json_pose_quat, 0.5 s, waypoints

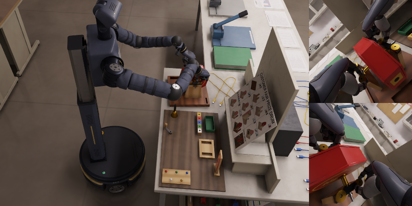R 647 -15 176, 0 -1 -100, 92 40 0, 9, tips 14 29 124, 15 62 126, 6 43 68, -10 40 60, -21 40 54. L 609 143 176, -1 1 -100, -94 33 1, 9, tips 16 -29 124, 16 -63 125, 6 -44 68, -10 -40 60, -21 -40 55. Base. Camera 45 -1425 1535, 14 67 -73, 98 -18 2
{"right": {"position": [0.647, -0.015, 0.176], "rotation": [0.001, 0.546, 0.838, -0.002], "gripper": 0.009, "thumb": [0.014, 0.029, 0.124], "index": [0.015, 0.062, 0.126], "middle": [0.006, 0.043, 0.068], "ring": [-0.010, 0.040, 0.060], "little": [-0.021, 0.040, 0.054]}, "left": {"position": [0.609, 0.143, 0.176], "rotation": [0.002, 0.579, -0.815, -0.007], "gripper": 0.009, "thumb": [0.016, -0.029, 0.124], "index": [0.016, -0.063, 0.125], "middle": [0.006, -0.044, 0.068], "ring": [-0.010, -0.040, 0.060], "little": [-0.021, -0.040, 0.055]}, "base": [0.000, 0.000, 0.000]}

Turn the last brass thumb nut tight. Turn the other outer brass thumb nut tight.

{"right": {"position": [0.648, -0.016, 0.177], "rotation": [0.001, 0.863, 0.505, -0.004], "gripper": 0.000, "thumb": [0.017, 0.041, 0.121], "index": [0.017, 0.050, 0.122], "middle": [0.006, 0.045, 0.064], "ring": [-0.010, 0.041, 0.057], "little": [-0.021, 0.041, 0.051]}, "left": {"position": [0.610, 0.143, 0.177], "rotation": [0.002, 0.154, -0.988, -0.001], "gripper": 0.000, "thumb": [0.016, -0.042, 0.121], "index": [0.017, -0.052, 0.122], "middle": [0.006, -0.044, 0.064], "ring": [-0.010, -0.041, 0.056], "little": [-0.021, -0.041, 0.052]}}
